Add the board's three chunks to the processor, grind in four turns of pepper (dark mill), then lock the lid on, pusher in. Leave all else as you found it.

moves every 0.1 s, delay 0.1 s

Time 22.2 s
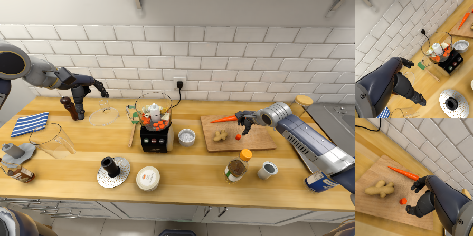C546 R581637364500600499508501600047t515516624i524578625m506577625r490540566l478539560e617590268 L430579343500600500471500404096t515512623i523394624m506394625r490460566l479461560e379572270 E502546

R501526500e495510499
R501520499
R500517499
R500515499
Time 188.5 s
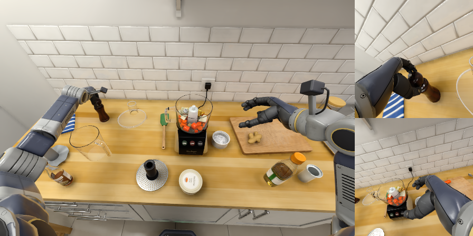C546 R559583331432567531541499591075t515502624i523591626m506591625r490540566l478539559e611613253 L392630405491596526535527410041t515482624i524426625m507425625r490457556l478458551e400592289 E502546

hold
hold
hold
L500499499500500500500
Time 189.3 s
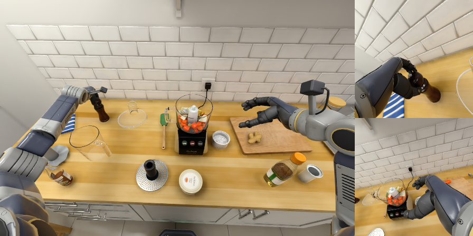C546 R559583331432567531541500591075t515502624i523591626m506591625r490540566l478539559e611613253 L392630405491596526535527410041t515482624i524426625m507425625r490457556l478458551e400591289 E502546

L500498499
hold
hold
hold
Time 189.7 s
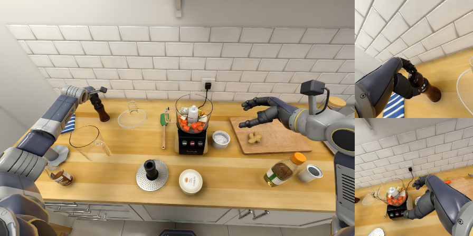C546 R559583331432567531541499591075t515502624i523591626m506591625r490540566l478539559e611613253 L392630405491596526535527410041t516482624i524426625m507425625r490457556l478458551e401591289 E502546

L501498498
L501499498t502487498i499507499m500506499
Lt500498500i500501500m500501500
Lt500501500i500499500m500499500
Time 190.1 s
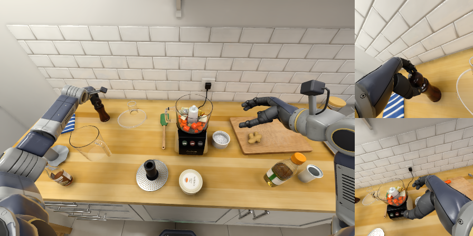C546 R559583331433567531541499591075t515502624i523591626m506591625r490540566l478539559e611613253 L392630405491596526535527410042t516483624i524426625m507425626r490457556l478458551e400592289 E502546

Lt500502500i500498500m500497500
Lt500503500i500496500m500496500
Lt500505500i500494500m500494500r500501501l500501501
Lt499510500i500490500m500490500r500501504l500500503
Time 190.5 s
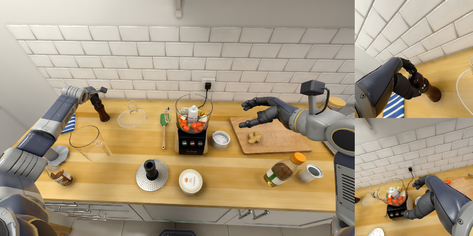C546 R559583331432567531541499591075t515502624i523591626m506591625r490540566l478539559e611613253 L392630405491596526535527410049t516486625i524422625m507421626r490457556l478458551e400592289 E502546

Lt499507500l500501504
Lr500501507l501502506
Lr500501505l501502504
L500495499t500504500i500495500m500496500r500501505l501500502
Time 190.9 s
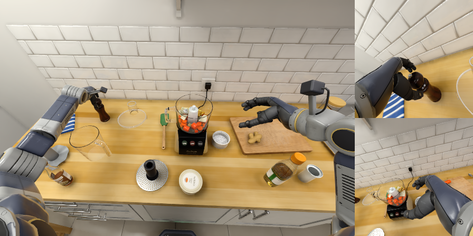C546 R559583331432567531541499591075t515502624i523591626m506591625r490540566l478539559e611613253 L392630405491596526535527410066t515494625i524414625m507412626r490459563l478460557e400592289 E502546

L501487499r500500502l500500501
L501476499l500500501
L500466498
L506463498501498497500t500501500i500499500m500499500
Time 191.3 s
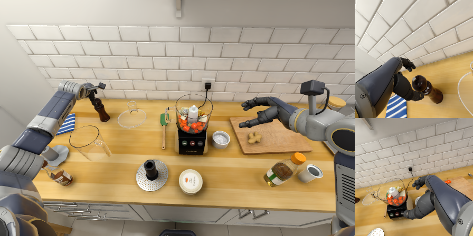C546 R559583331432567531541499591075t515502624i523591626m506591625r490540566l478539559e611613253 L392621405491596526535527410073t515498625i524409625m507409626r490460566l478460559e399588289 E502546

L519471497504494491500l501501501e498494501
L532484496507489484500e502506499
L541499495510485478500e508521497
L546512495512482474500e514532495
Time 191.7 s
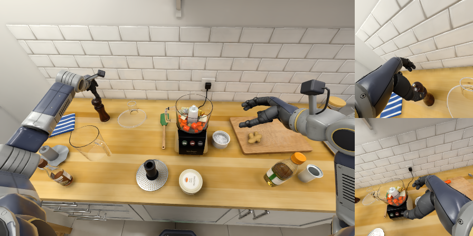C546 R559583331432567531541499591075t515502624i523591626m506591625r490540566l478539559e611613253 L402613404504594533550527418075t515498625i524408625m507408626r490460566l479461560e399588289 E502546

L544523495512481473500
L538530495512482474500
L531536495511483475500
L525536496510485478500
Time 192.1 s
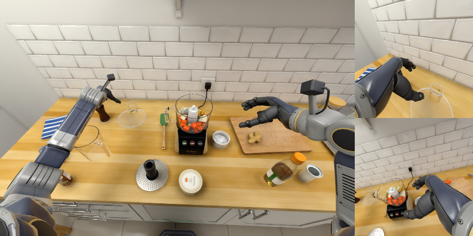C546 R559583331432567531541500591075t515502624i523591626m506591625r490540566l478539559e611613253 L420623403527580554578514440075t515499625i524408625m507408626r490460566l479461560e406604286 E502546

L517530496507488483500e520523491
L511520497505492489500
L505509498
hold
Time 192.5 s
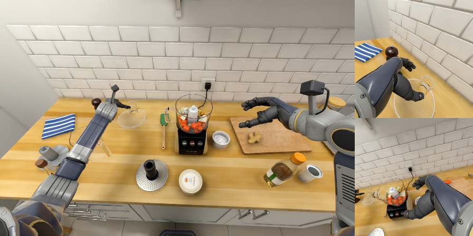C546 R550582329432567531541500591075t515502624i523591626m506591625r490540566l478539559e602612251 L419634401534567566589500453075t515499625i524408625m507408626r490460566l479461560e407615279 E502546

hold
hold
hold
L499498500
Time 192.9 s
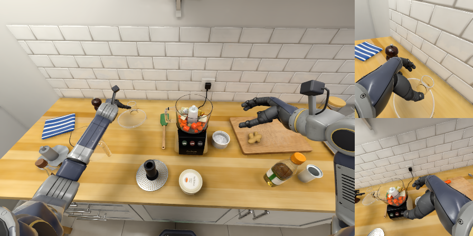C546 R559583331432567531541499591075t515502624i523591626m506591625r490540566l478539559e611613253 L428635403534567566588500453075t515499625i524408625m507408626r490460566l479461560e416616281 E502546

hold
hold
hold
hold
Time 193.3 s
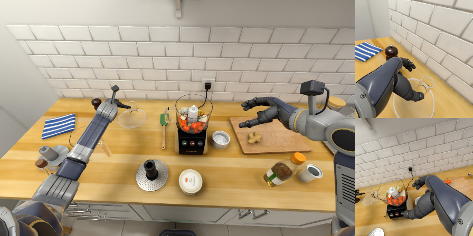C546 R550582329432567531541500591075t515502624i523591626m506591625r490540566l478539559e602612251 L419633401534567566588501453075t515499625i524408625m507408626r490460566l479461560e407615279 E502546

hold
hold
hold
hold
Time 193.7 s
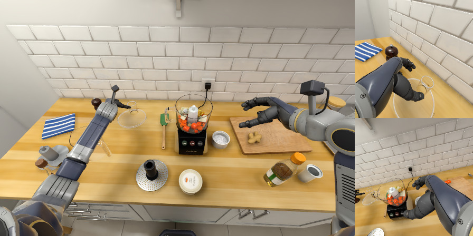C546 R550582329432567531541499591075t515502624i523591626m506591625r490540566l478539559e602612251 L419633401534567566588500453075t515499625i524408625m507408626r490460566l479461560e407615279 E502546

hold
hold
hold
hold
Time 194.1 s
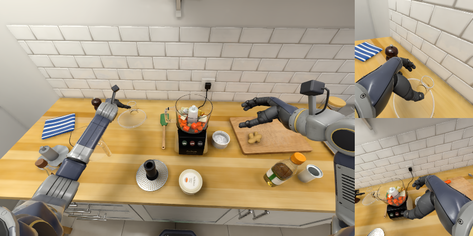C546 R550582329432567531541499591075t515502624i523591626m506591625r490540566l478539559e602612251 L419633401534567566588500453075t515499625i524408625m507408626r490460566l479461560e407615279 E502546

hold
hold
hold
hold
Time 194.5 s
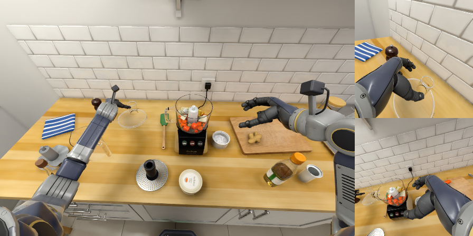C546 R550582329432567531541499591075t515502624i523591626m506591625r490540566l478539559e602612251 L419633401534567566588500453075t515499625i524408625m507408626r490460566l479461560e407615279 E502546

hold
hold
hold
hold
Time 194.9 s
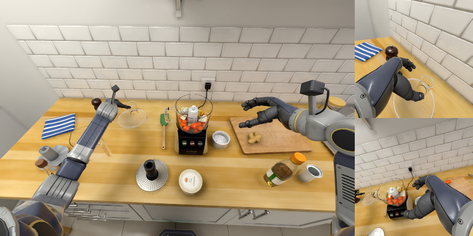C546 R550582329432567531541499591075t515502624i523591626m506591625r490540566l478539559e602612251 L419633401534567566588500453075t515499625i524408625m507408626r490460566l479461560e407615279 E502546

hold
hold
hold
hold
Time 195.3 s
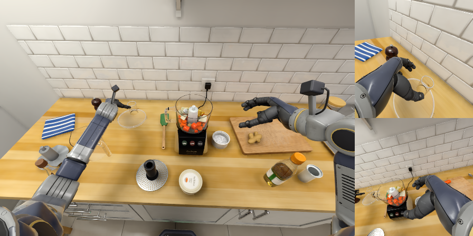C546 R550582329432567531541499591075t515502624i523591626m506591625r490540566l478539559e602612251 L419633401534567566588500453075t515499625i524408625m507408626r490460566l479461560e407615279 E502546

hold
hold
hold
hold
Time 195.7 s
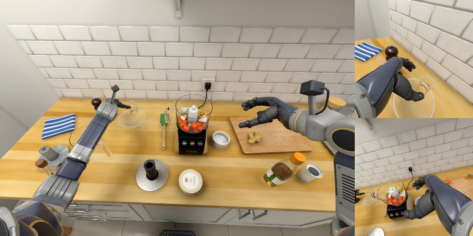C546 R550582329432567531541499591075t515502624i523591626m506591625r490540566l478539559e602612251 L419633401534567566588500453075t515499625i524408625m507408626r490460566l479461560e407615279 E502546

hold
hold
hold
hold
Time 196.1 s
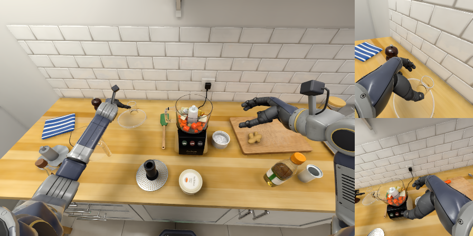C546 R550582329432567531541499591075t515502624i523591626m506591625r490540566l478539559e602612251 L419633401534567566588500453075t515499625i524408625m507408626r490460566l479461560e407615279 E502546

hold
hold
hold
hold
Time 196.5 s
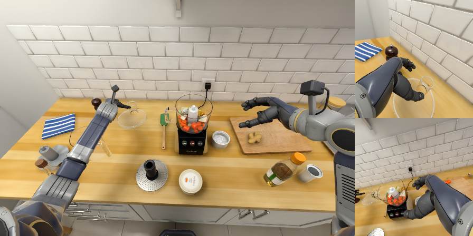C546 R550582329432567531541499591075t515502624i523591626m506591625r490540566l478539559e602612251 L419633401534567566588500453075t515499625i524408625m507408626r490460566l479461560e407615279 E502546

hold
hold
hold
hold
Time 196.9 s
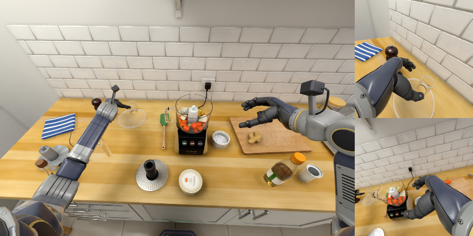C546 R550582329432567531541499591075t515502624i523591626m506591625r490540566l478539559e602612251 L419633401534567566588500453075t515499625i524408625m507408626r490460566l479461560e407615279 E502546

hold
hold
hold
hold
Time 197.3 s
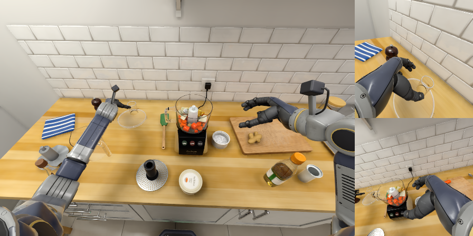C546 R550582329432567531541499591075t515502624i523591626m506591625r490540566l478539559e602612251 L419633401534567566588500453075t515499625i524408625m507408626r490460566l479461560e407615279 E502546

hold
hold
hold
hold
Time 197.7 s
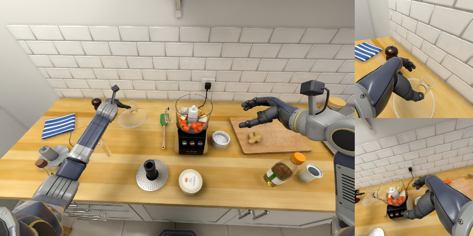C546 R550582329432567531541499591075t515502624i523591626m506591625r490540566l478539559e602612251 L419633401534567566588500453075t515499625i524408625m507408626r490460566l479461560e407615279 E502546

hold
hold
hold
hold
